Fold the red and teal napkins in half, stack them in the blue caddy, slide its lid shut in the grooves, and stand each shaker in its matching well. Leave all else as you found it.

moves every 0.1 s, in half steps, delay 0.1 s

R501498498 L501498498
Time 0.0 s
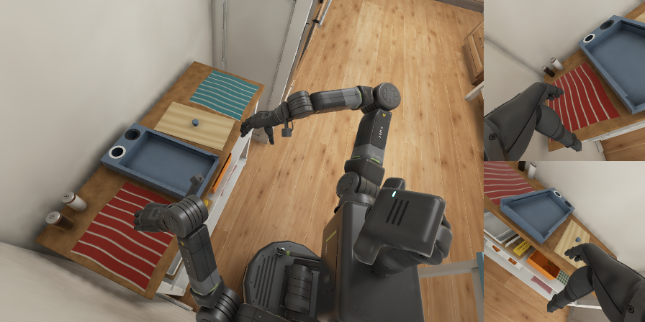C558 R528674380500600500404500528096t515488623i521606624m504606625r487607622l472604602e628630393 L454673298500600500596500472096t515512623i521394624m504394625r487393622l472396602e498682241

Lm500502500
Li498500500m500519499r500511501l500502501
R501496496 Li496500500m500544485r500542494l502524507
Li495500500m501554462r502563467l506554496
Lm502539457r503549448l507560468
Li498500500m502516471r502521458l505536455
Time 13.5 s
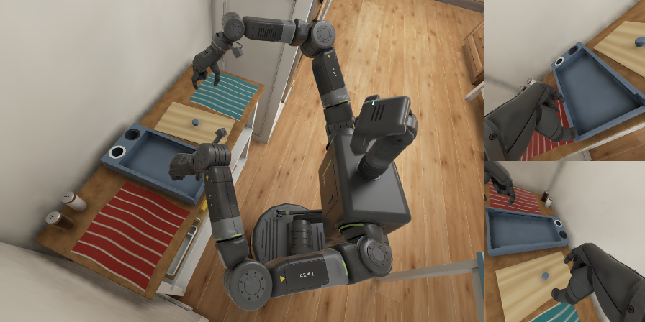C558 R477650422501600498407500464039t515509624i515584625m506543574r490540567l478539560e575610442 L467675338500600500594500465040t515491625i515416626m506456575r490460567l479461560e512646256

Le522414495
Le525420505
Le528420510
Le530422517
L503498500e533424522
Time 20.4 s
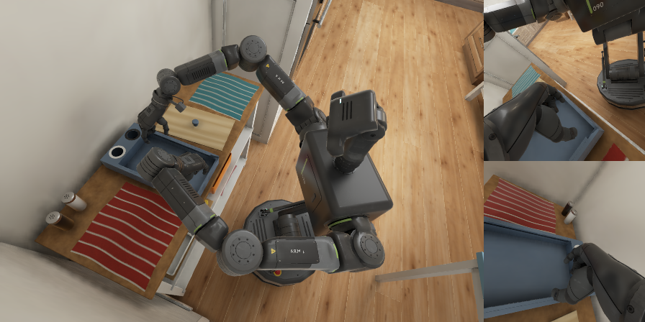C558 R428682378503600496424500435039t515509624i515584625m506543574r490540567l478539560e518621432 L471682336500600500432500426040t515491625i515416626m506456575r490460567l479461560e508643270

R504496498 B540486579
B539487577
B537488572
B533489564
B528490555
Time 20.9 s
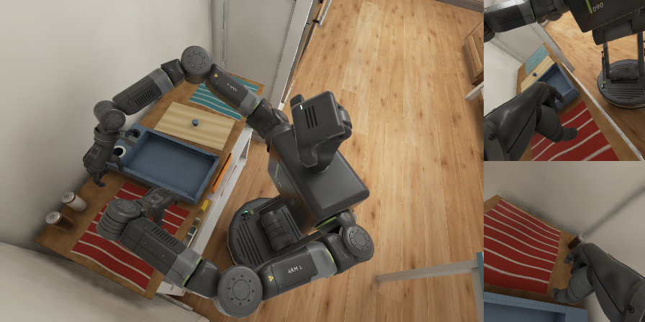C558 R401682334504600497445500417039t515509624i515584625m506543574r490540567l478539560e472621410 L454682305500600500455500411040t515491625i515416626m506456575r490460567l479461560e507643251

B522491544
B516493533
B510496519
hold
hold
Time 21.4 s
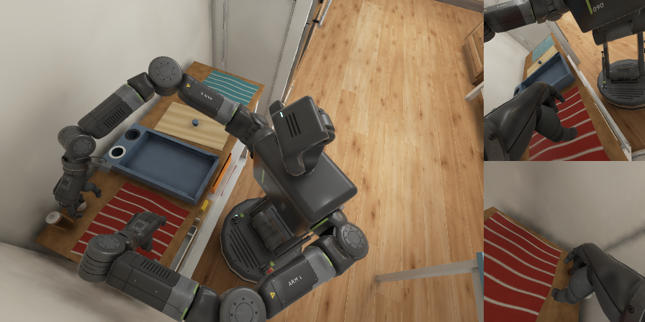C558 R392682312504600498456500410039t515509624i515584625m506543574r490540567l478539560e451621394 L449681289500600500466500406040t515491625i515416626m506456575r490460567l479461560e509643241

hold
hold
hold
hold
hold
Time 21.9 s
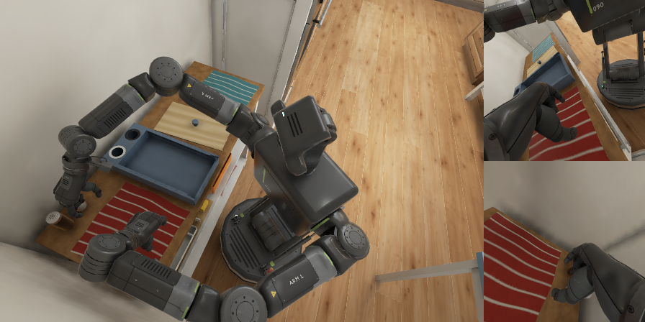C558 R393682313504600498455500410039t515509624i515584625m506543574r490540567l478539560e451621393 L449682290499600500466500406040t515491625i515416626m506456575r490460567l479461560e509643242

hold
R504520501 L504522498
R504548501 L501548496
R503576500 L498578493
R501584498 L496586492e498544496
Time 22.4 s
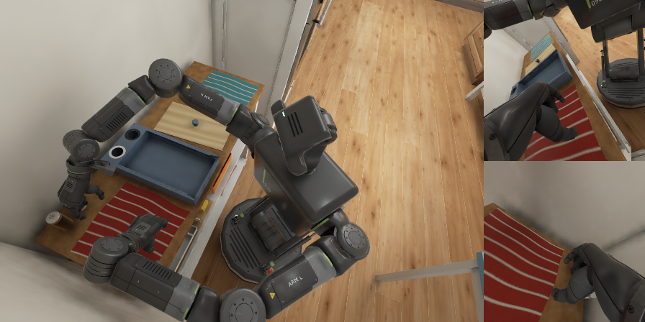C558 R393688312504600498456500410039t515509624i515584625m506543574r490540567l478539560e450623393 L449688289500600500466500406040t515491625i515416626m506456575r490460567l479461560e508646241

R504586501 L501588493502502501500e498544496
R504576501 L502576494
R504552501499502502500 L504554495
R503532500 L503534497
R503512500 L503514497
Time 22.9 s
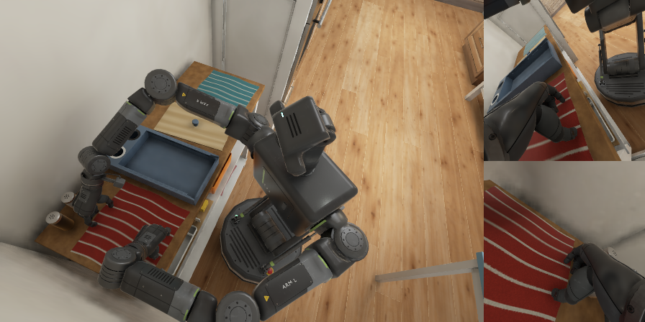C558 R393707313504600498455500411039t515509624i515584625m506543574r490540567l478539560e446631392 L448707288499600501465500406040t515491625i515416626m506456575r490460567l479461560e508656240

L503506500i500501500
Lt501494500i501506500m500500498r500500498l500500499
Lt501489499i501511499m500500497r500500497l500500497
Lt501486499i501513499m500500497r500500497
R506504505t500507500i500494500 L505506504t501475496i502523496m500500497r500500497l501500497
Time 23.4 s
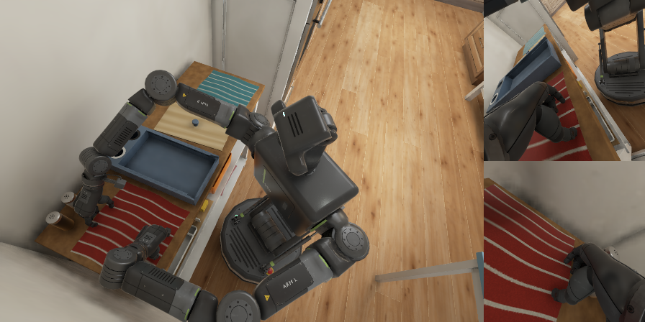C558 R393707313504600498455500411040t515509624i515584625m506543574r490540567l478539560e446631392 L448707288499600500466500406037t515490625i515420625m506456572r490460564l479461558e508657240

R510504513t500513500i500488500 L510504513t503460490i504535490m500500497r500500497
R512504520i500487500 L512504523t504456485i505535486m500500497r500500497l501499498
R514506524t500511500i500488500 L514502527t504466486i504524489m500500497r500500497l500500498
R514506527t500510500i500489500 L514496524t503474489i503519491m500500497l500500498
R514506527t500508500i500494500 L515498523t503474488i504521490m500500497r500499497l500500498
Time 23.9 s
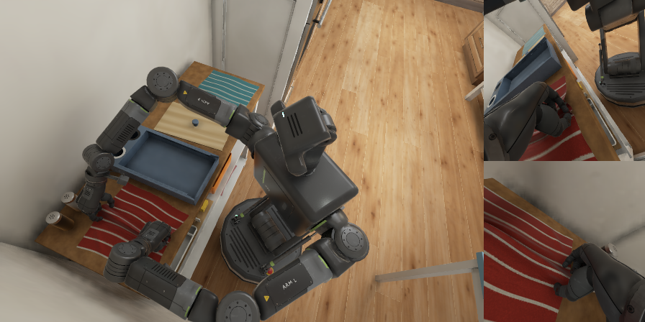C558 R394707316504600497455499411021t515522624i515573626m506543574r490540567l478539560e447631395 L450708292499600500465500406000t516462620i518448620m506456568r490460560l479460554e508658240

R512506523t500501500i501491499 L510498519t503473487i504522489m500500497l500499498
R510506516t500502500 Lt502477490i503518491m500500497
Rt500503499i501489498r500500499 L503500505t502483494i502513495m500499498r499499498l500499499
Rt502519494i504475492m500500498r500500497l501501498 L504500501t501489497i501507498m500499498l500499499
Rt503532487i506462484m500500497 Lt500494499i500503500r500499499
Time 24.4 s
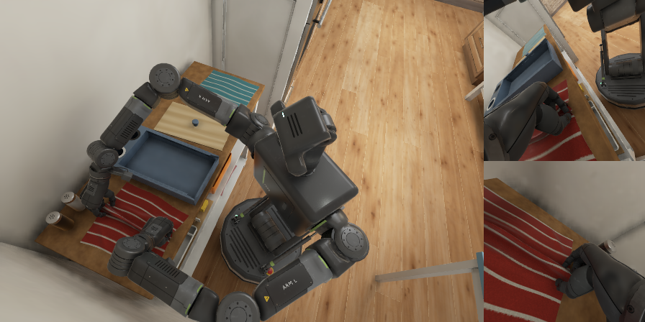C558 R396707319503600496455498411011t516530623i515568625m506543574r490540566l478539560e448631399 L451708295499600500466500406000t516462622i517448622m507456563r490459557l478459552e508658240

Rt504532484i507466482m500500497r500500497l501500497 Lt500496500i500501501r500498499
Rt503524489i504478489m500500497r500500497l501500497 Lt500498500i500499501
Rt502520491i503481491m500500497r500500497 Lt500498500i500498501m500500502r500500501l500500501
Rt502518492i503482492m500500497r500500497l500500498 Lt500499500m500500503r500501502
Rt501514495i502486495m500500497r500500497l500500498 Li499498501m500501504r500501503l501501502
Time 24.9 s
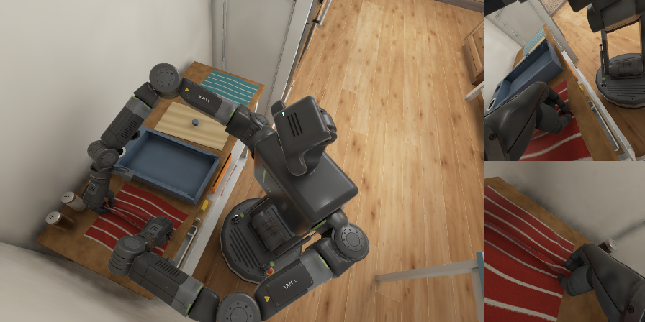C558 R396708319504600497455499411000t516540621i517554622m506543569r490540561l479539555e448631399 L451707295499600500466500406000t515463623i517446624m507455563r490458556l478458552e508657240

Rt500510497i501490497m500500497l500500498 Lt500500501m500501504r500501503l501501503
Rt500506499i500494499m500500497r500501497l500501498 Lt500501501i499498501r500501503l501501503
Rt500503500i501497500m500500497l500501498 Lm500500503r500501503
Rt499500501i499500501m500501498 L501504498m500500503l500501502
Rt499500501i499501501r499502500l500501500 L499504492r500500502l500501502
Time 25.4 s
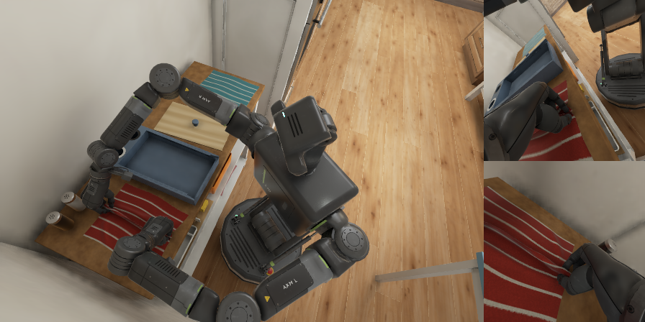C558 R396707319504600497455499411000t516539623i517554624m506544564r491541557l479540552e448631399 L451707295499600500466500406000t515463624i516444625m507456569r490459561l479460555e508657240

Rt499499501m500501501r499502501l500501501 L496502483m500500502r500500502
Rm500500503r500501502l500500502 L491502477l500500501
Ri500501501m500499504r500499503l501499503 L489500473m500500502r500500501e496494505
Rm500499504r500499503l501499503 L490500474r500500501l501500501
Rt499498501m500500504r500499503 L492500475
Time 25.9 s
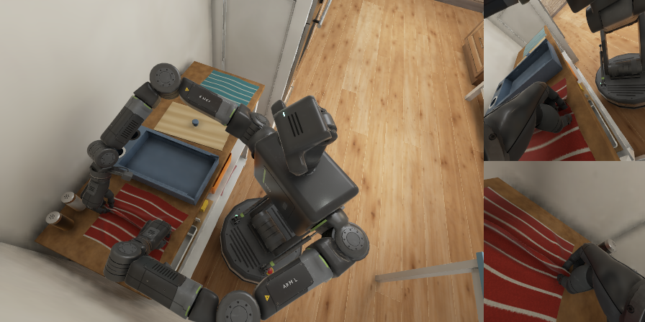C558 R396707319504600497455499411000t516539623i517554625m506544567r490541560l479540554e448631399 L449707291499600501465501406000t515463624i516440626m507456572r490459564l478461557e508657240

Rm500500503r500500503l500499502 L496500483
Rm500500502
Rm500500502r500500502l500500502 Lr500500501
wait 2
Rm500500501 Lt500502500i500501500
Lt500508500i500495500m500500501l500500501
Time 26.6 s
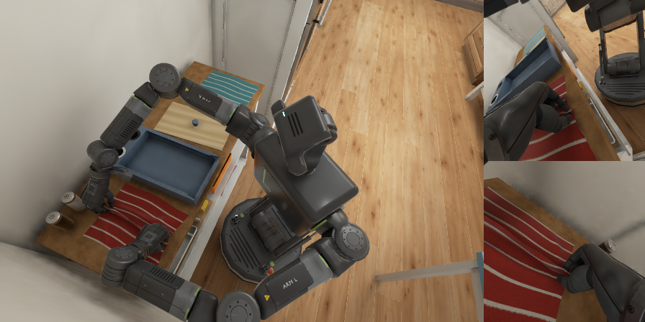C558 R396707319504600497455499411000t516539624i517554625m506544572r490541564l479540558e448630399 L448707289499600501465501406000t515463624i516441626m507456572r490460565l479461558e508657240

Lt500516500i500486500r500500501
Lt500518500i500483500m499500502l500500501
Lt500516500i499483500
Rr500500501 Lt500512500i499487500
Li499490500
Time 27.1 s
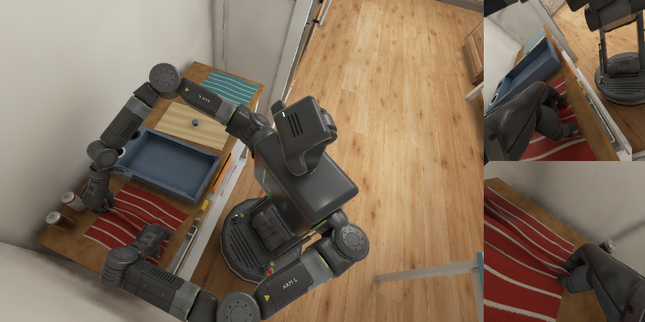C558 R396707319504600497455499411000t516539624i517554625m506543573r490541564l479540558e448630399 L448707289499600501465500406027t515483624i516425625m506456575r490459566l479461559e508657240

Lt500505500i499493500
L502496501t500502500
L505488504t500495500i500502500m500500499
L505482507t501482498i502515498m501500497r500500498l500500499
L505478507t502469494i503529494r500500497l500500497
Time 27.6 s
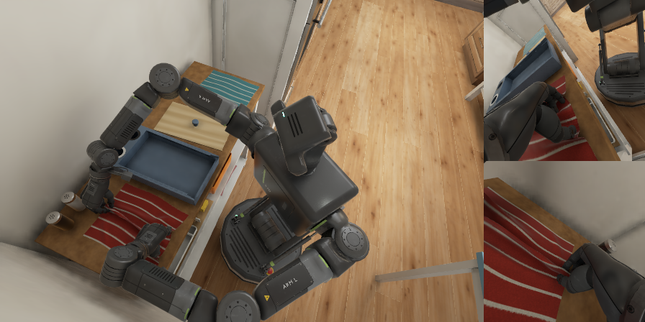C558 R396707319504600497455499411000t516539624i517554625m506543573r490541565l479540558e448630399 L449706289499600500465500406031t515485624i515420625m506456574r490459566l479461559e508657240

L505478507t500503501i500499501m500500501r500500501l500500501
L506480508
L505484507l500500502
L503490503
hold
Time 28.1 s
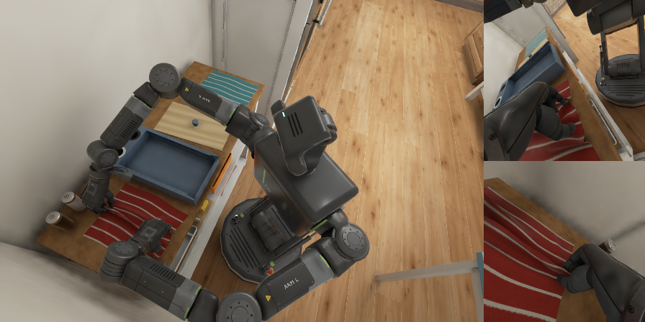C558 R396707319504600497455499411000t516539624i517554625m506543573r490541565l479540558e448630399 L449702291499600500465500406028t515483625i515423626m506456574r490459566l479461560e508654240

hold
hold
L502506501
L501516506
L502520507
L503518505
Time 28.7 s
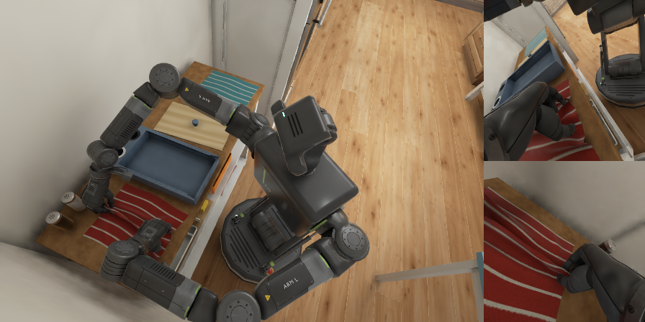C558 R396707319504600497455499411000t516539624i517554625m506543573r490541565l479540558e448630399 L449704292499600500465500406029t515484625i515423626m506456574r490459566l478461560e508655240

L503518503
L503516503
L502510501
hold
hold
L503504500501500498500i499499500
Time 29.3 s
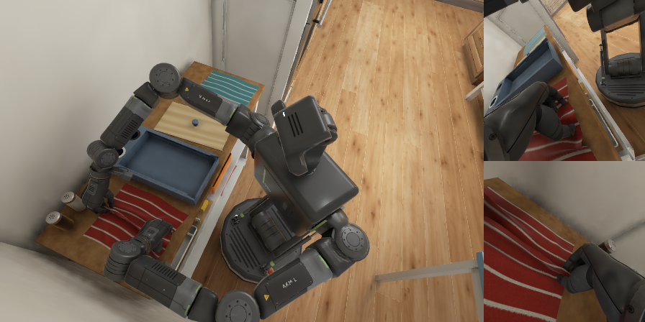C558 R396707319504600497455499411000t516539624i517554625m506543573r490541565l479540558e448630399 L449707292499600501465500406029t515484625i515424626m506456574r490459566l478461560e508658241

L501506498503500500500t500499499
L501506498503500500500
Li500498500
hold
hold
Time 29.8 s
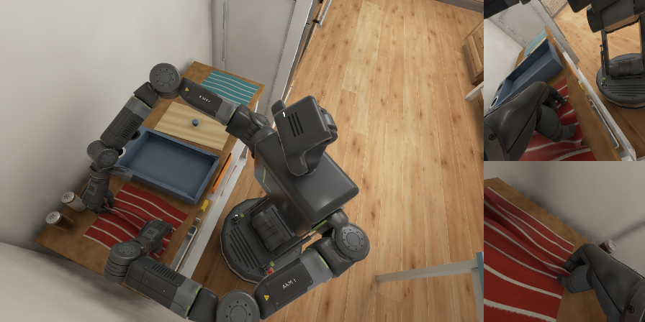C558 R396707319504600497455499411000t516539624i517554625m506543573r490541565l479540558e448630399 L449707292499600502465502406029t515484624i515423626m506456574r490459566l478461560e508658241

L505504507t500495501i500506500e499496502
L507504514498500499500t500490501i500512500
L510504519t500488500i500512500
L512506520500500500500t500498500i500506500
L512506517t501489498i501508498r500500499
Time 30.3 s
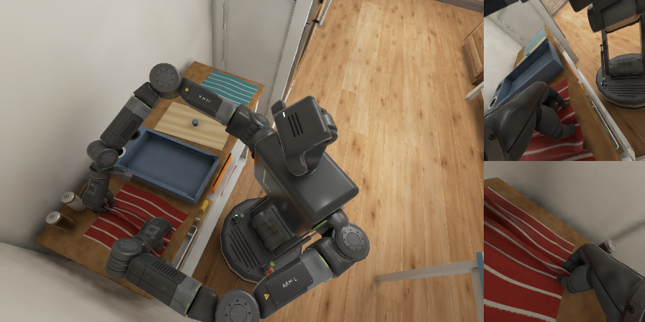C558 R396707319504600497455499411000t516539624i517554625m506543573r490541565l479540558e448630399 L450707294499600501466500406023t515484625i515434626m506456574r490459566l478461560e508657241

L512506517500500500500t502471493i503521492m500500497r500500497l500500498
Lt504455485i506532484l501500497
L506504508t505458483i506529484m500500497r500500497
Lt504472488i504520489m500500497r500500497l501499497
Lt503476490i503517491m500500497
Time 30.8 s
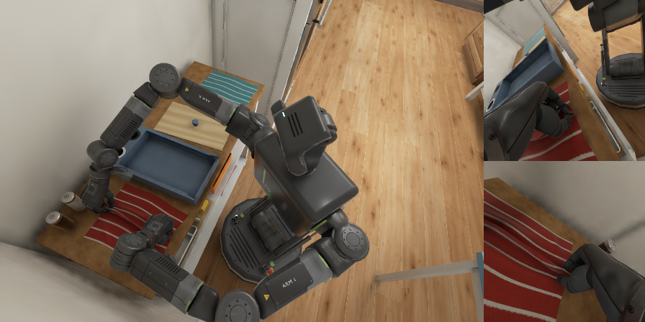C558 R396707319504600497455499411000t516539624i517554625m506543573r490541565l479540558e448630399 L451708297499600500466500406000t515465622i518451620m506456571r491460563l479461557e508657241

Lt503479492i503515493m500500497r499500497l500500498
Rt499502499i500498499 L502500501t502485496i502510497m500500497l500500498
R502500501t500507498i501493498m500500498r500500498l500500499 L503496500t501487496i501509497m500500497r500499497l500500498
Rt501512496i502488496m500500497r500500497l500500498 L503496500i500509497m500500497r500499497l500499498
R502498501m500500497 Lt501486496i500509497m500500497l500499498
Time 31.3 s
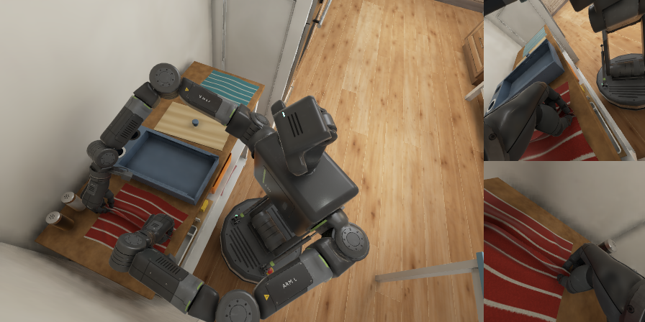C558 R396707319504600497455499411000t516539624i517554625m506544572r490541564l478540557e448630399 L451707297499600500466500406000t515466623i518451622m506456566r490459558l479460553e508657241

Rt501513495i502488495m500500497r500500497l501501498 Lt501487497i501508498m500499498r500499498
Rm500500497r500500497l501501498 Lm500499498l500499499
R503492503m500500497l501501498 L503492500r500499499l500499499
R503478500m500500497r500500497l500500498 L503478500t502485495i502508497r499499499
R503458500m500500497l500500498 L503460500
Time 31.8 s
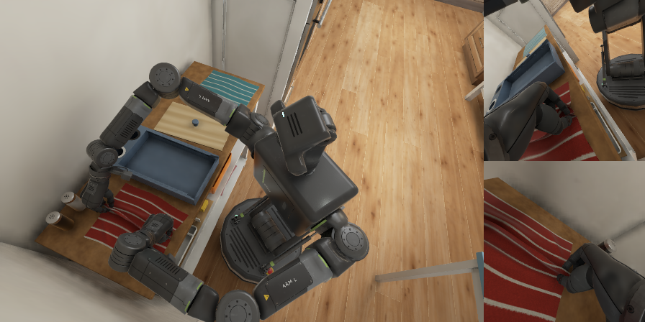C558 R396706320504600498455500411000t516539624i517553625m506544567r490541560l479541554e449630399 L451706297499600500466500406000t515466624i517452623m506455563r490458556l478458551e508657240

R503440497m500500497r500501497l500500498 L504442498
R504422498m500501498l500501498 L504424498e496458507
R504406498 L503406497i500509496e500446510
R503394500m500501499r499501499 L501394498e496444517
R501390498 L503390500t502487496e495446522
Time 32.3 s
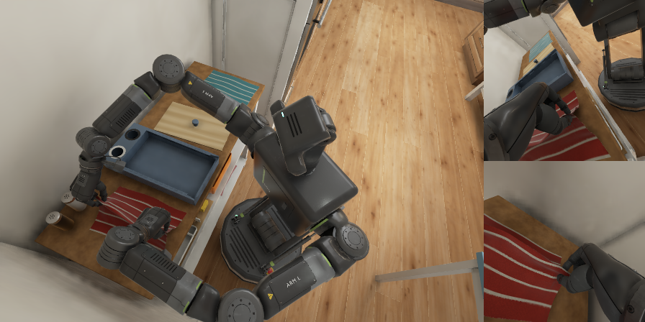C558 R396689319504600497455499411000t516539624i517553625m507545563r490542556l478542551e451624401 L451689297499600500466500406000t514465624i518451624m506455563r489457556l478458551e508648241

R501390496r499501499 L503390500e497444526
R503392490503498500500 L505392497500498500500e502444523
R505412481503492500500r500501500 L508410494500494500500
R504438470500488500500e493496471 L511438493500488500500
R503470471500488500500e487508474 L511470493500488500500
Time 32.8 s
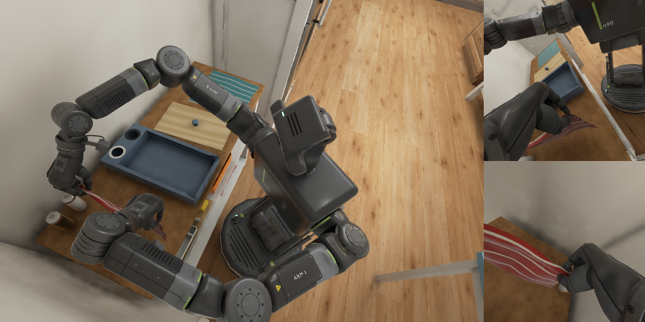C558 R396664317504600498458500409000t516539624i517553625m507545563r490543556l478542551e455616399 L452664296499600501468500405000t514465624i518451624m506455563r489457556l478458551e509635245

R501488483 L507488495
hold
hold
hold
hold
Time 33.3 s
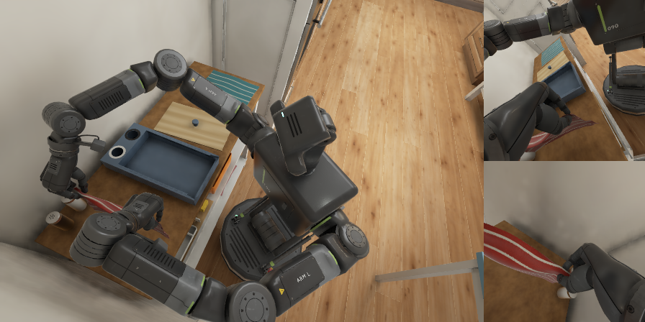C558 R396662314504600498461500408000t516539624i517553625m507545563r490543556l478542551e453617395 L452662296499600500472500404000t514465624i518451624m506455563r489457556l478458551e510633243

hold
hold
hold
hold
hold
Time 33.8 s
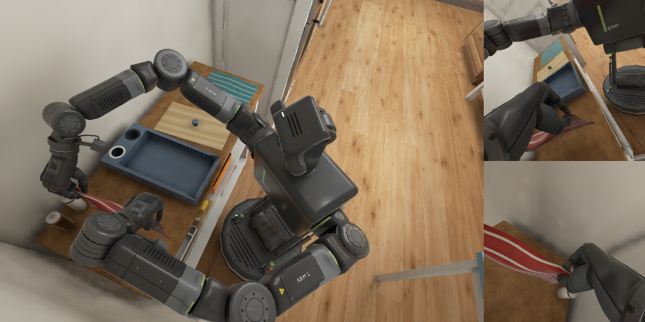C558 R396662314504600498461500408000t516539624i517553625m507545563r490543556l478542551e453617395 L452662296499600500472500404000t514465624i518451624m506455563r489457556l478458551e510633243

hold
hold
hold
B499500499
B493496491
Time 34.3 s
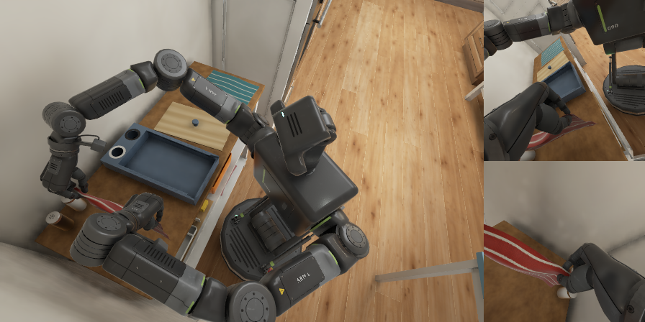C558 R396662314504600498461500408000t516539624i517553625m507545563r490543556l478542551e453617395 L452662296499600500472500404000t514465624i518451624m506455563r489457556l478458551e510633243

B483489477
B474484465
B475485467
B486492481
hold
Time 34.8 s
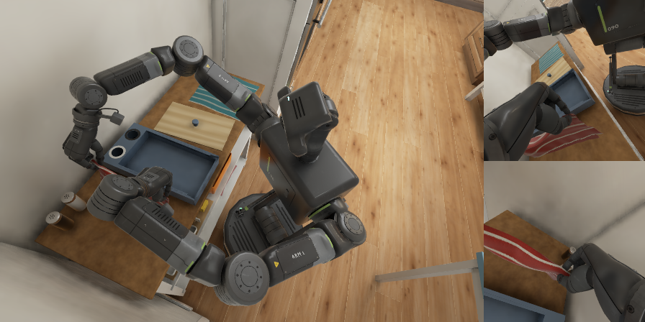C558 R401661341503600497453499412000t516539624i517553625m507545563r490543556l478542551e464616414 L456661317499600500464499407000t514465624i518451624m506455563r489457556l478458551e508632256

hold
hold
hold
hold
hold
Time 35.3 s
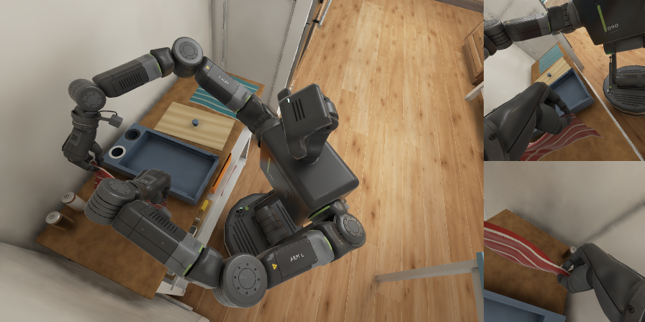C558 R400663337504600498453500411000t516539624i517553625m507545563r490543556l478542551e464617414 L454662314499600501464501407000t514465624i518451624m506455563r489457556l478458551e508633257

hold
hold
hold
hold
hold
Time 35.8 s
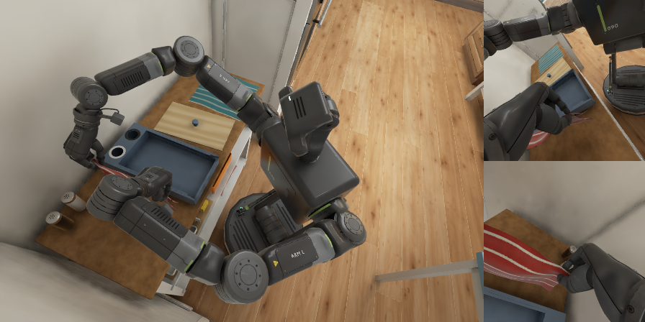C558 R400663338504600498453500412000t516539624i517553625m507545563r490543556l478542551e465617414 L455662315499600501464500407000t514465624i518451624m506455563r489457556l478458551e508633258

hold
hold
hold
hold
hold
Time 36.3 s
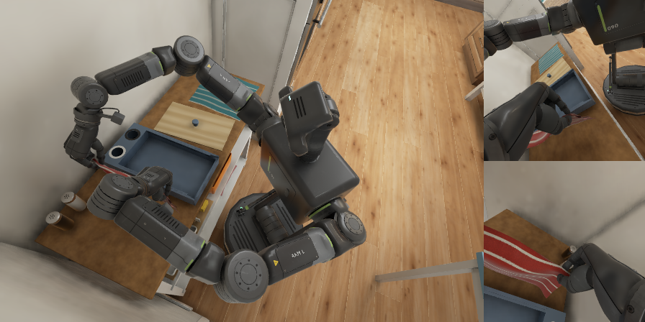C558 R400662339504600498453500412000t516539624i517553625m507545563r490543556l478542551e465617414 L455662315499600500464500407000t514465624i518451624m506455563r489457556l478458551e508633258

hold
hold
hold
hold
hold
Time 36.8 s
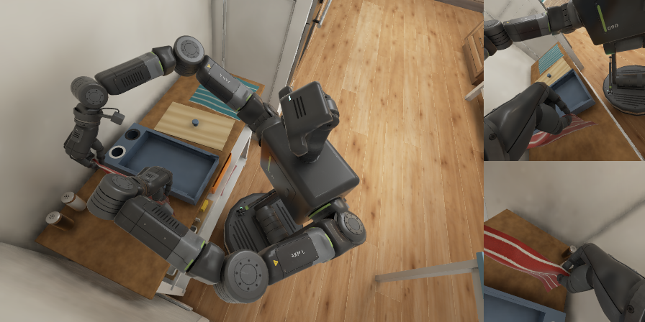C558 R400662339504600498453500412000t516539624i517553625m507545563r490543556l478542551e465617414 L455662315499600500464500407000t514465624i518451624m506455563r489457556l478458551e508633258

hold
hold
hold
hold
hold
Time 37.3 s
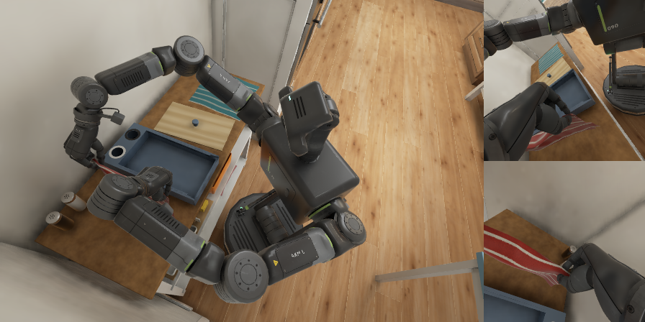C558 R400662339504600498453500412000t516539624i517553625m507545563r490543556l478542551e465617414 L455662315499600500464500407000t514465624i518451624m506455563r489457556l478458551e508633258

hold
hold
hold
hold
hold
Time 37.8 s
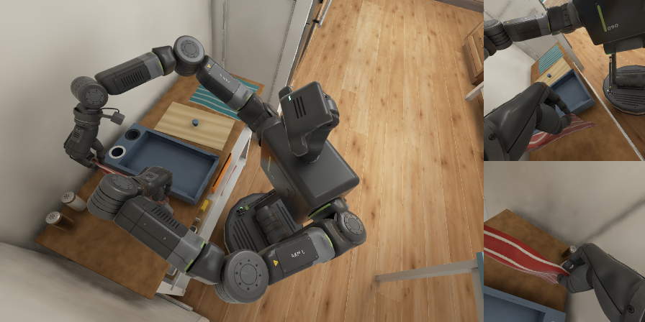C558 R400662339504600498453500412000t516539624i517553625m507545563r490543556l478542551e465617414 L455662315499600500464500407000t514465624i518451624m506455563r489457556l478458551e508633258

hold
hold
hold
hold
hold
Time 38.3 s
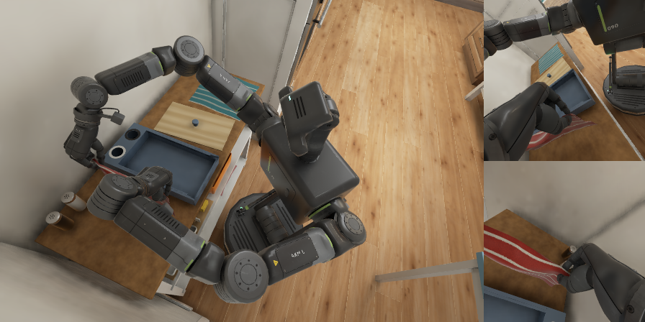C558 R400662339504600498453500412000t516539624i517553625m507545563r490543556l478542551e465617414 L455662315499600500464500407000t514465624i518451624m506455563r489457556l478458551e508633258

hold
hold
hold
hold
hold
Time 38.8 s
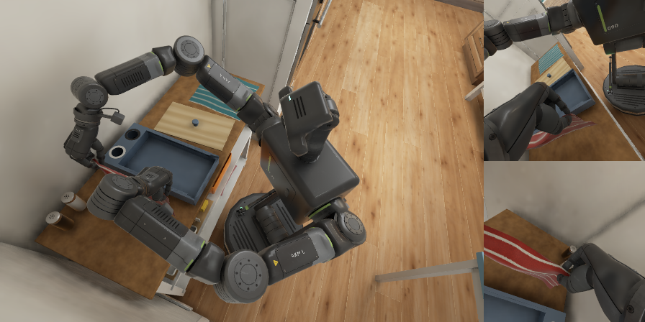C558 R400662339504600498453500412000t516539624i517553625m507545563r490543556l478542551e465617414 L455662315499600500464500407000t514465624i518451624m506455563r489457556l478458551e508633258

hold
hold
hold
R511512515 L511512515
R519528534 L521530535
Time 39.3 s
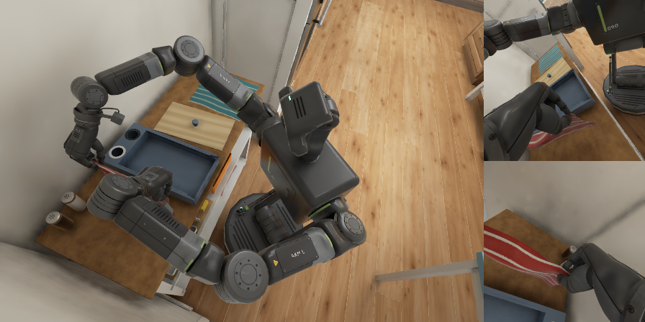C558 R400662339504600498453500412000t516539624i517553625m507545563r490543556l478542551e465617414 L455662315499600500464500407000t514465624i518451624m506455563r489457556l478458551e508633258

R528544554 L530548555
R534554566500498500500 L535556568500498500500
R537560569 L537564572e491526505
R534562566 L537564569e490524510
R531562559 L533564561e490526512
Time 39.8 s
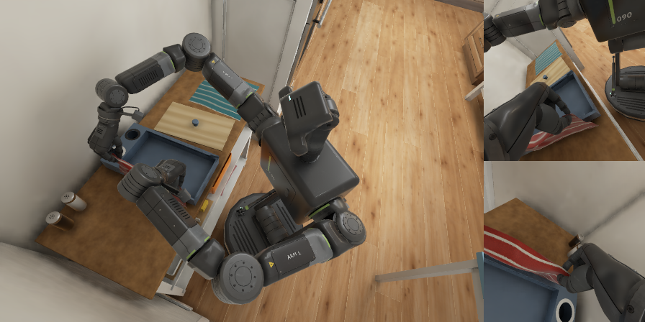C558 R407676353504600498454500411000t516539624i517553625m507545563r490543556l478542551e469622429 L462675330499600500465500406000t514465624i518451624m506455563r489457556l478458551e507638257

R530564555 L530566555e489532514
R527564553 L525564552e490532515
R523566550 L525566549e488532521
R522556549 L523556550e488524527
R525550549 L523552550
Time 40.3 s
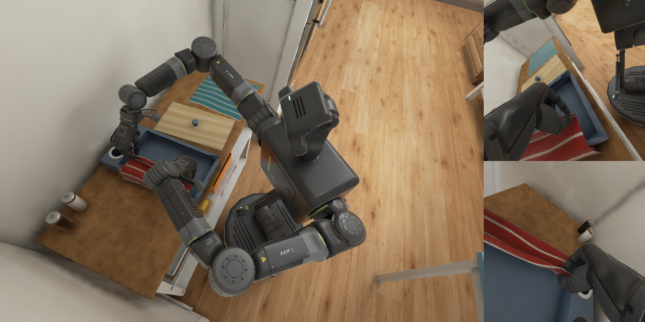C558 R413692367504600498454500411000t516539624i517553625m507545563r490543556l478542551e475633443 L468692344499600500465500406000t514465624i518451624m506455563r489457556l478458551e504645261

R523540550 L525542549
R522530549 L523530547
R522520546 L523520545
R523514542 L521516543
R521512538 L520512539
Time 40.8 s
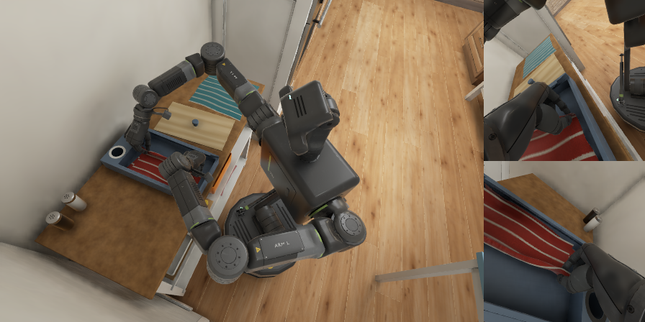C558 R418701379504600498454500411000t516539624i517553625m507545563r490543556l478542551e483643452 L473701356499600500465500406000t514465624i518451624m506455563r489457556l478458551e501650267

R517508532 L517508532
R511504522 L510504519e497494516
Le499494507
hold
hold
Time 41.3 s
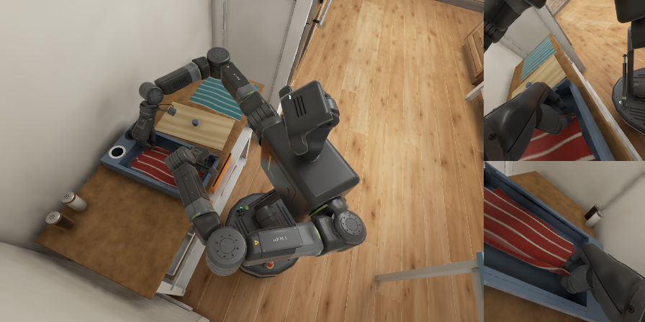C558 R421703385504600498454500411000t516539624i517553625m507545563r490543556l478542551e488650457 L476703362499600500465500406000t514465624i518451624m506455563r489457556l478458551e500650272

L503504500t502489496i501507497m500500501r500500501l500501501
L503510500t501496498i499497500m500499504r501502503l501502503e499518502
L501510496t501505500i498486501m500501508r500502506l501502506e500526497
L499508489t501509501i497483502m500501510r500501508l501502507e500524497
L499508486t501511502i498483502m500501507e501516496
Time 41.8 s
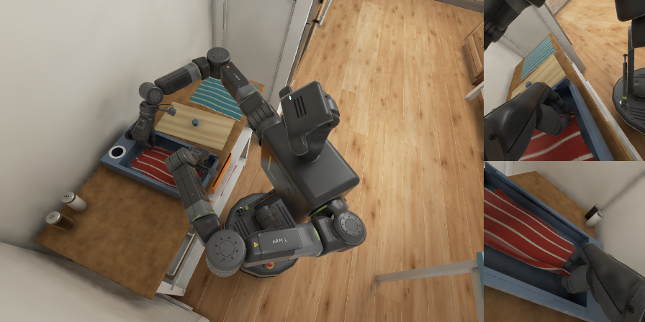C558 R421703385504600498454500411000t516539624i517553625m507545563r490543556l478542551e488650457 L476704362499600501465500406000t514464622i517445624m506456569r490460561l478460555e500652272

L496508483t501512502i498485502r500500504e502510491
L496508486t501511502i498486501
L496508486t501511502i498488501
Li498490501
Lt500504501i499495500
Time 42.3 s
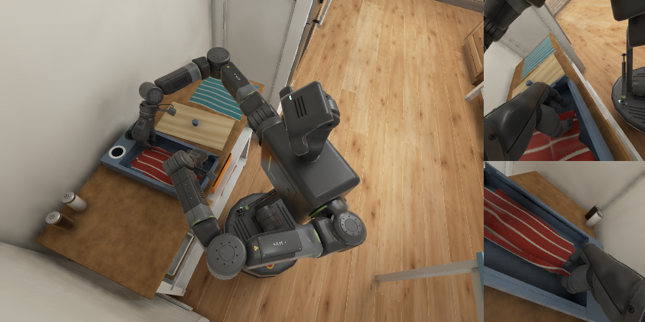C558 R421703385504600498454500411000t516539624i517553625m507545563r490543556l478542551e488650457 L474704359499600501465501406014t515472624i515429625m506456574r490460566l479461559e501654270

Lt500495499i501506499m500500499r500500499
Lt501488498i502513498m500500497r500500497l501500497
Lt501486497i502516497
Lm500500497r500500497
L505504504503500500500i501506499m500500497r500500497l501499497
